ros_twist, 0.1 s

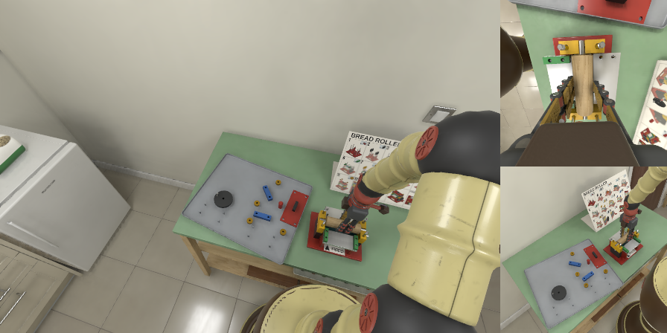R 407 -204 125, -1 0 -100, 94 -33 -1, 39. Base. Camera 52 184 974, 62 -4 -79, -6 -100 0

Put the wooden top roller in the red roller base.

twist: {linear: {x: 0.000, y: 0.000, z: 0.000}, angular: {x: 0.00, y: 0.00, z: 0.00}}
gripper: {position: 0.049}
cmd_vel: {linear: {x: 0.000, y: 0.000}, angular: {z: 0.00}}
